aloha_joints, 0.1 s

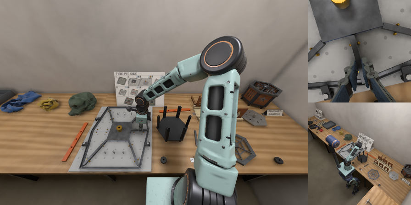R joints 17 41 55 120 -44 38 155, 395 227 896, -1 14 -99, 100 0 -1, 12. Torso joints 371. Base. Camera 3 135 1513, 73 0 -69, 0 -100 0
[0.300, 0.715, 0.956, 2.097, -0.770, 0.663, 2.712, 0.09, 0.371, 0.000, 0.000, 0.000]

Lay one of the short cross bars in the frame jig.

[0.283, 0.722, 0.944, 2.093, -0.778, 0.656, 2.722, 0.00, 0.371, 0.000, 0.000, 0.000]
